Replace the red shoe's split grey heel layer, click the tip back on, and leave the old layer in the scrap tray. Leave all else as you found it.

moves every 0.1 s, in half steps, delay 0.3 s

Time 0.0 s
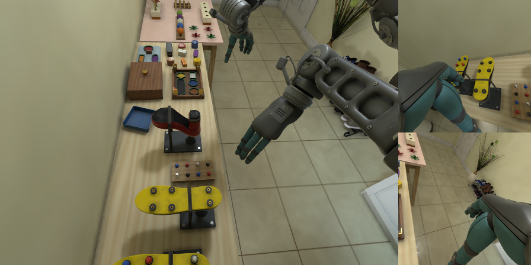C554 R542618433496600500566503575096t515488623i521606624m504606625r487607622e599524445 L541612323496600504574501567096t515512623i521394624m504394625r487393622e571542251

hold
Lm500502500
Li498500500m500519499r500511501
Li496500500m500544485r500542494
Li495500500m502555462r502564467
Lm502542456r503552448
Li498500500m502519468r503525455
Lr501503475
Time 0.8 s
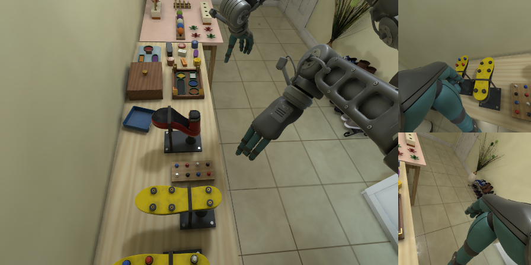C554 R542618433496600500566503575096t515488623i521606624m504606625r487607622e599524445 L541612323496600504574501567081t515512623i517394624m504438610r488436614e571542251

Lm500501494r500500492
Lm500500495r500499496
Rm500498500
Ri498500500m500481499r500489501
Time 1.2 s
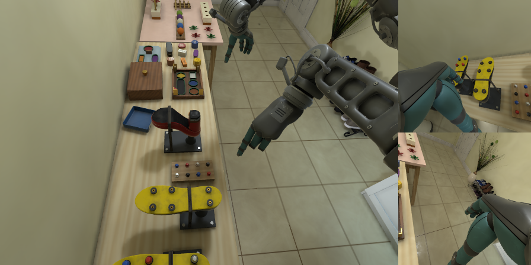C554 R542618433496600500566503575096t515488623i521606624m504606625r487607622e599524445 L541612323496600504574501567072t515512623i516395624m506457578r490460568e571542251

Ri496500500m500456485r500458494
Ri495500500m502444462r502436467
Rm502458456r503448447
Ri498500500m502481468r502477456
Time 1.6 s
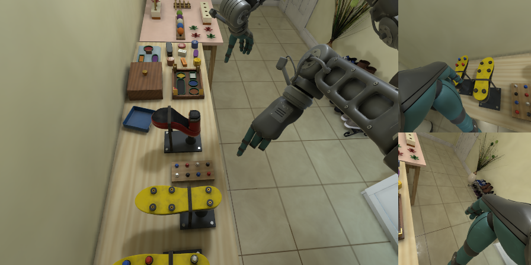C554 R542618433496600500566503575092t515488623i519606624m504585623r487591622e599524445 L541612323496600504574501567072t515512623i516395624m506457574r490459566e571542251

Rr501496478
Rm500499494r500499493
Rm500500495r500500495
hold
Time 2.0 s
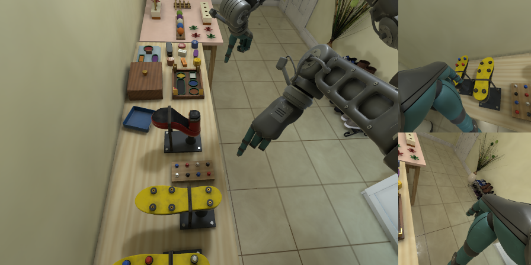C554 R542618433496600500566503575071t515488623i516605624m506543579r490540571e599524445 L541612323496600504574501567072t515512623i516395624m506457574r490459566e571542251

R500502500497502501500
R498504499492504504500e509500505
R496504499487506508500e516498510
R495506496481508512500e521498512
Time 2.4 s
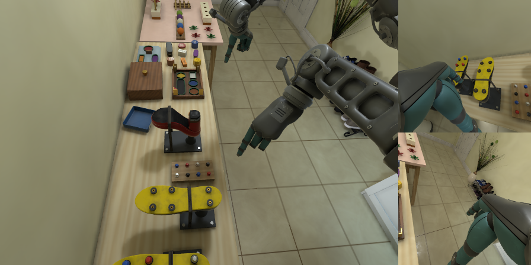C554 R542618433495600499567504574072t515488623i516605624m506543574r490540566e599524445 L541612323496600504574501567072t515512623i516395624m506457574r490459566e571542251

R494506494477510515500e526500516
R488508491472512518500e531502520
R483506488468514523500e536504524
R478504485464516528500e542506526
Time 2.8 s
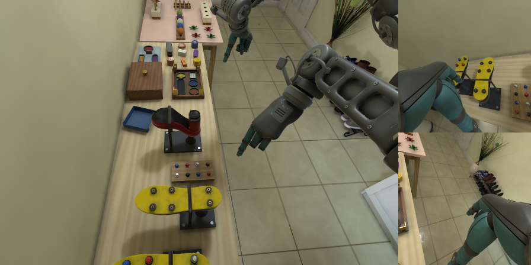C554 R541619432487598487570518569072t515488623i516605624m506543574r490540566e603524448 L541613323496600504574500567072t515512623i516395624m506457574r490459566e571542251

R473500482459520530500e545512527
R463494478455522535500e547516528
R455486477454524539500e549522529
R447478476453526542500e549528529
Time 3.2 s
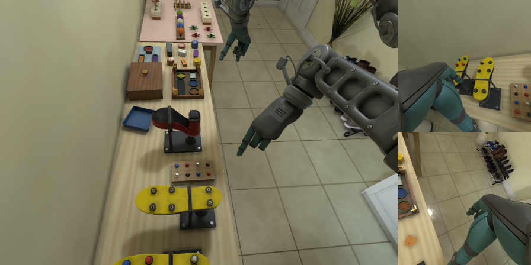C554 R535619427464586463571551549072t515488623i516605624m506543574r490540566e611526453 L541613323496600504574500567072t515512623i516395624m506457574r490459566e571542251

R440470478449530545500e547536528
R435460481449534547500e545540527
R430452487450536550500e542546526
R427446495450538550500e534554523
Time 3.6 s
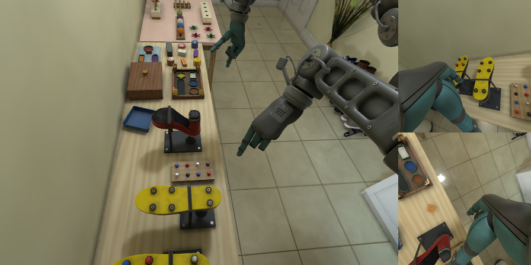C554 R522612422432553449556582512072t515488623i516605624m506543574r490540566e621531458 L541612323496600504574500567072t515512623i516395624m506457574r490459566e571542251

R429442502451542548500e529556519
R432440511451544546500e522556515
R434442518452546544500e515558512
R440448525454548539500e501566509
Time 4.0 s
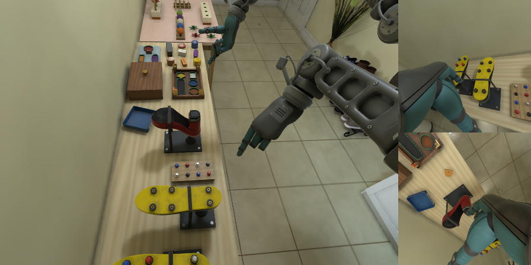C554 R508601422410513459526593473072t515488623i516605624m506543574r490540566e628542463 L541612323496600504574500567072t515512623i516395624m506457574r490459566e571542251

R446456527458548534500
R451464525460548528500
R457478525463548521500
R463486519465546515500
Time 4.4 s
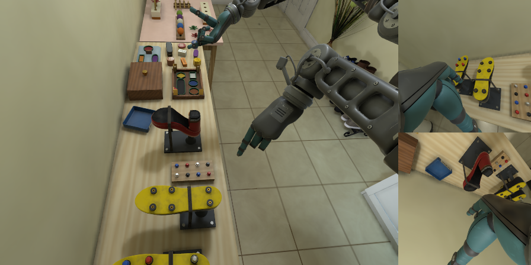C554 R494587430403475498481578440072t515488623i516605624m506543574r490540566e629554465 L541612323496600504574501567072t515512623i516395624m506457574r490459566e571542251

R469496514469544510500e469546493
R475502506473542505500e464540489
R479506499477538500500e460528488
R486514493478534496500e459524485
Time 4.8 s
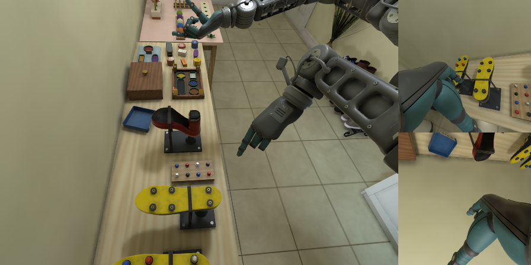C554 R487585435410470531456561434072t515488623i516605624m506543574r490540566e624565464 L541612323496600504574501567072t515512623i516395624m506457574r490459566e571542251

R490514488483530494500e461516486
R493516483486526491500e459516483
R495512479489522490500e463510484
R499512478491520488500e465506485
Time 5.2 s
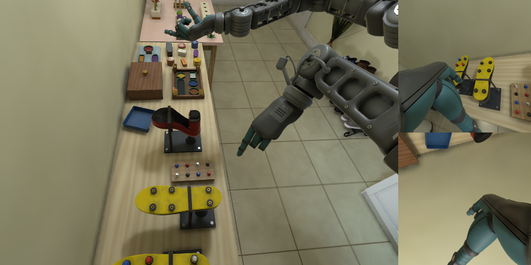C554 R485588435421478557441552438072t515488623i516605624m506543574r490540566e615570461 L541612323496600504574501567072t515512623i516395624m506457574r490459566e571542251

R501510481493518489500e469502487
R502508482495514492500e472500488
R502506484498510493500e478498490
R502504488498508493500e484500492
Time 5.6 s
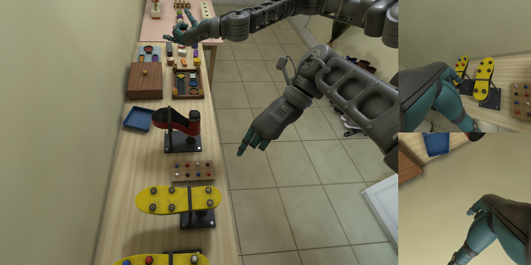C554 R484590431429488569436553444072t515488623i516605624m506543574r490540566e608572458 L541613323496600504574501567072t515512623i516395624m506457574r490459566e571542251

R503504491499506496500e488500493
R502502494499504497500
hold
hold
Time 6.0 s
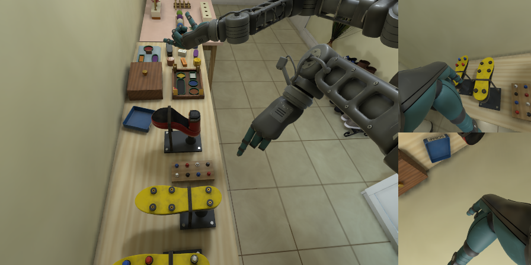C554 R485592429433492574435555447072t515488623i516605624m506543574r490540566e604571456 L541612323496600504574501567072t515512623i516395624m506457574r490459566e571542251

R501498498498498493500t500504501i500496501 L496498505499508502500t500496501i500504501
R502498494492498487500t500512501i500489501 L490496511499516502500t500488501i500511501
R504496489487496478500t500512501i500488501 L482492515501526504500t500489501i500512501
R504496484485494471500t500513500i500486500 L475490516500532506500t500487500i500514500
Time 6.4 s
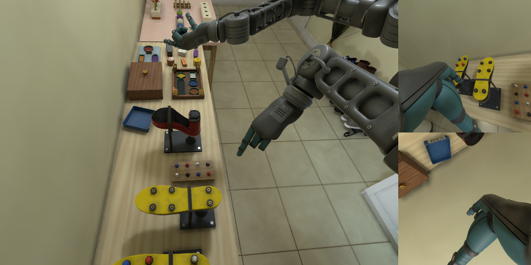C554 R485592428433494574436556447070t515489623i516604624m506543574r490540566e604571456 L540612324495600504575501566071t515512623i516396624m506457574r490459566e571542251

R506496483484492469500t500511500i500494500 L471488515500536506500t500488500i500506500
R506496483482492468500t500513500i500486500m500500499r500500499 L469488514500538506500t500487501i500514501m500500499r500500499
R505496485482490468500t500505500i500496500m501500500r501500500 L468488512500538506500t500495500i500504500m500500501r500501500e507488475
R504496484482488468500t500515499i500484499m500500499r500500499 L467488509500538506500t500485499i500516499m500500499r500500499e508486477
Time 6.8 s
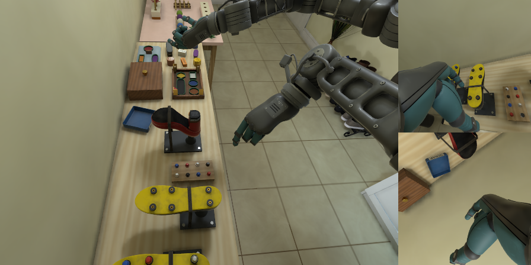C554 R486592425431514571449560438046t515504624i516588625m506543574r490540566e603569456 L536610327493600505587504548047t515496624i516412625m506457574r490459566e572541249

R504496484481488470500t500498500i500502500m500500501r500500501 L465486509499538508500t500501500i500498500m500500501r500500501
R504496482479486469500 L467486509499538508500t500503500
R505498485479486469500 L468486507497538508500
R504498484481484472500 L468486507497538508500
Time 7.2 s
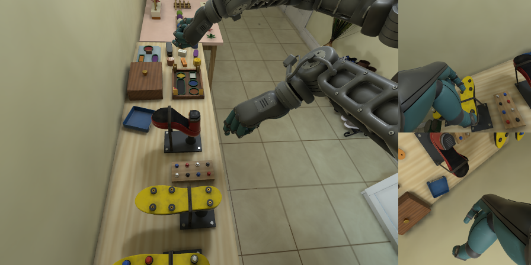C554 R487592421432539562469561427028t515517624i516577625m506543573r490540566e600566455 L529608329490599506597509522028t515483624i516423625m506457574r490460565e573538244

R504498484481484472500 L466486507497538508500
R505498485481482472500 L467488509498538506500e506500479
R505498485480482474500 L466488511497536508500e505496485
R503498486479480475500 L468488512497536508500e505498487
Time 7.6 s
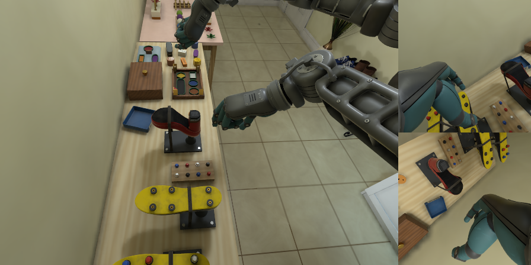C554 R488593418436561547490554416039t515509624i516584625m506543574r490540567e597565452 L522605331487599507599514495039t515490625i516416626m506457575r490460566e574539239

R503500486479480475500 L468488512497538508500e502504488
R503500486479480475500 L467486514497538508500e501504492
R503500486478478477500 L470488519497538509500
R503500486478478479500 L475490523497538509500
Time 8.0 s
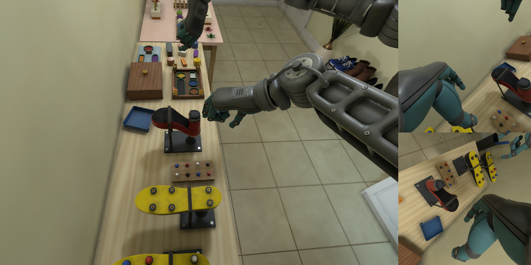C554 R490593414443578528511541409039t515509624i516584625m506543574r490540567e592565449 L515602333484598508593518468039t515490625i516416626m506457575r490460566e575538237

R504500484477478481500 L478492526495536509500e498496512
R504500484477476481500 L481492529495536509500e495496519
R505502487476476483500 L488494534495538509500e495498519
R502502488478480485500 L493498536495538509500e492506521
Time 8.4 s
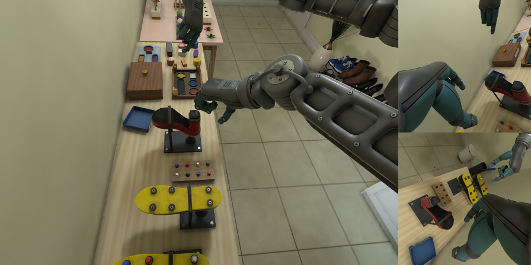C554 R491593410453588506531522408039t515509624i516584625m506543574r490540567e586566444 L509600338480598510580522444039t515490625i516416626m506457575r490460566e574539238

R503502491481484487500 L500500536495536509500e492508521
R501500492486488491500 L503502537495536509500e492510521
L508502537492538510500
R500502500498498499500 L510504536492538510500
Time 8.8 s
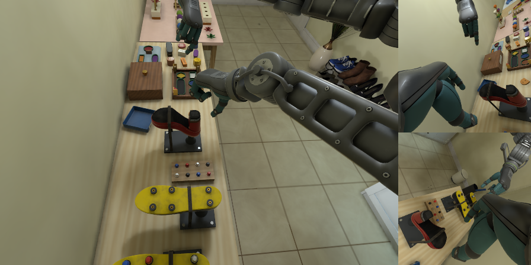C554 R492593406464592484546503411039t515509624i516584625m506543574r490540567e580566438 L507599345477597512560523424039t515490625i516416626m506457575r490460566e573539242

L513506535492538510500
L514506533492536510500
L514504533492536510500
L516504533492536510500
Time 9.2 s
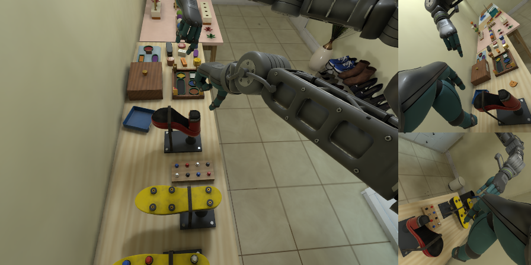C554 R492594406466592480549500413039t515509624i516584625m506543574r490540567e578566436 L509600353474596513536522409039t515490625i516416626m506457575r490460566e571544246

L516506533492538510500
L515506535491538512500
L513506535490536511500
L515506535490536511500
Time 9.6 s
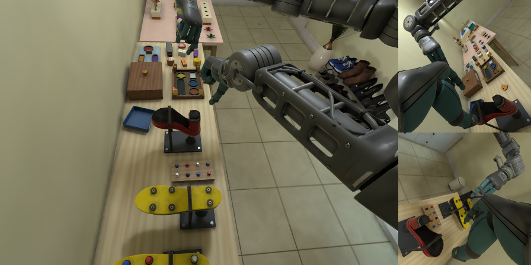C554 R492594406466592480549500413039t515509624i516584625m506543574r490540567e578566436 L512601360471595514510518402039t515490625i516416626m506457575r490460566e570552251

L513506535490536511500e500514542
Re501496503 L511504534490536511500e497508548
L507502534490534511500
L502500535490532509500
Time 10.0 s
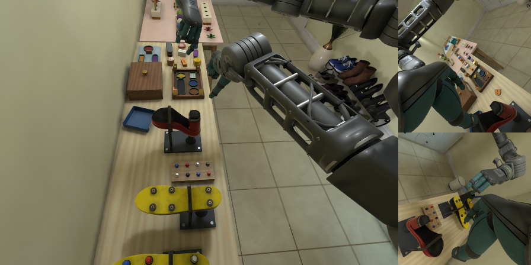C554 R492594406466592481549500413039t515509624i516584625m506543574r490540567e578567436 L515603367468593516483510402039t515490625i516416626m506457575r490460566e569557259

L499502527491526507500
L499500519494518506500
hold
L499500504499504502500
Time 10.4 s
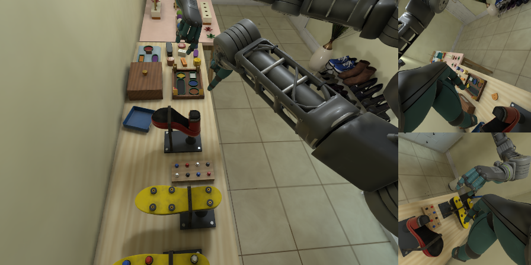C554 R492594406466592481549500413039t515509624i516584625m506543574r490540567e579566436 L516603374466592517460502408039t515490625i516416626m506457575r490460566e569558271

hold
hold
hold
B500495505
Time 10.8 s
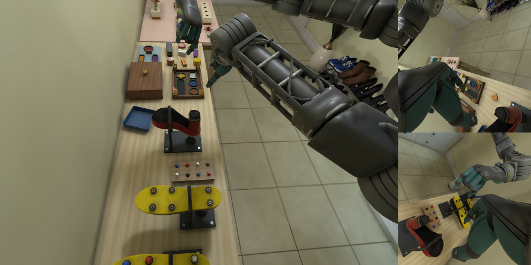C554 R492594406466592480549500413039t515509624i516584625m506543574r490540567e579566436 L516603376465592517456500410039t515490625i516416626m506457575r490460566e570559274

B500485513
R499498502 B500474522
B499464530
B498454538
B497446545
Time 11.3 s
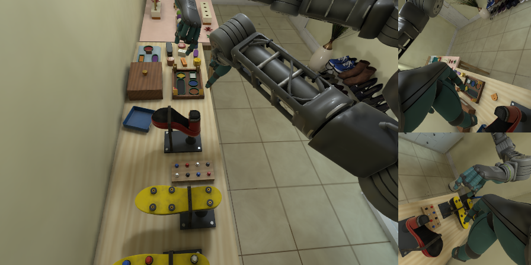C554 R490594405466592480551500414039t515509624i516584625m506543574r490540567e574566439 L514603376464592516459500409039t515490625i516416626m506457575r490460566e571559276

B495439551
B493435555
B490432558
B486432558
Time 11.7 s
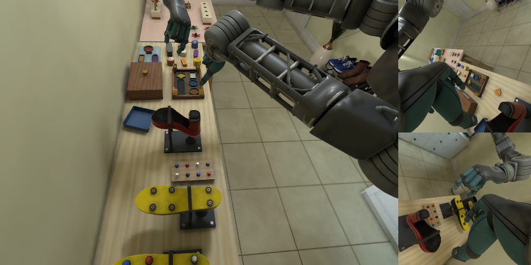C554 R479593406470592475562500422039t515509624i516584625m506543574r490540567e560566449 L507603380462592511471500404039t515490625i516416626m506457575r490460566e577559287

B483433558
B481436556
B480441552
B480448547
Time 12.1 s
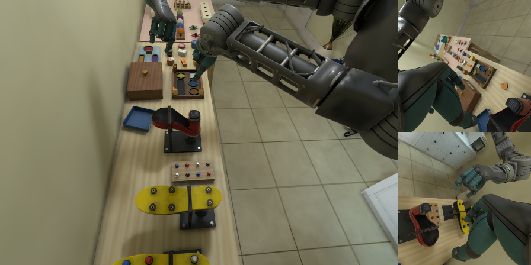C554 R471593405474592471573500432039t515509624i516584625m506543574r490540567e542566461 L502603383461592506486500401039t515490625i516416626m506457575r490460566e586559304

L501500498 B482457540
B484466533
B487475525
B491484516
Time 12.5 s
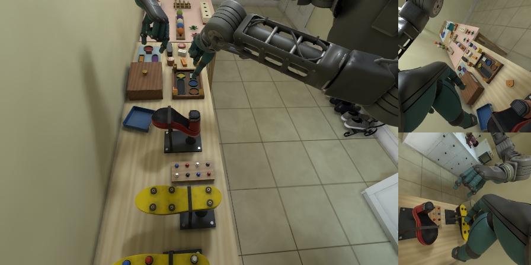C554 R466593403478592468582500443039t515509624i516584625m506543574r490540567e529566469 L501603386461592500500500400039t515490625i516416626m506457575r490460566e595559320

hold
hold
hold
hold
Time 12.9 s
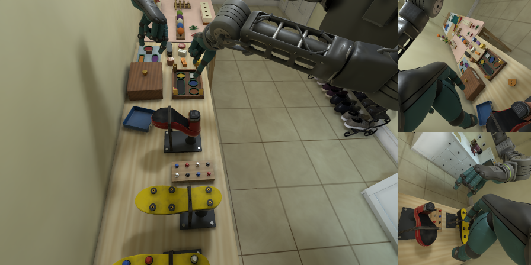C554 R466593402480592466586500449039t515509624i516584625m506543574r490540567e526566471 L501603387461592497507500400039t515490625i516416626m506457575r490460566e599559325

hold
hold
hold
R500506500e500506500 L500506500e500506500
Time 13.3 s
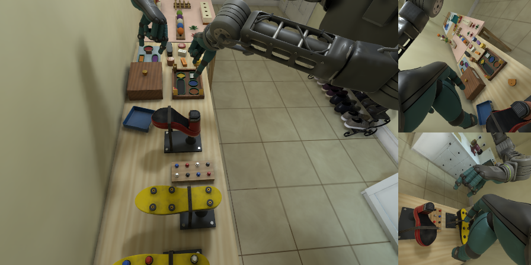C554 R466593402480592466586500449039t515509624i516584625m506543574r490540567e526566471 L501603387461592497507500400039t515490625i516416626m506457575r490460566e599559325

R500516500e500516500 L500516500e500516500
R500530500e500530500 L500530500e500530500
R500540500e500542500 L500540500e500540500
R500550500e500550500 L500550500e500550500
R500558500e502552501 L500558500e501556498
